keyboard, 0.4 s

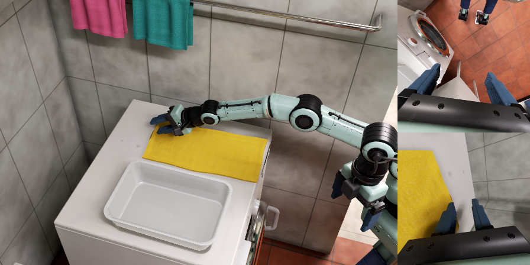R -137 1101 1140, -82 52 26, -48 -86 18, 35. L 364 880 632, 0 100 0, 46 0 -89, 94. Camera 1159, 0 71 71, 100 -1 0

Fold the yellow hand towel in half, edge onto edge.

R> a1 r20 j1
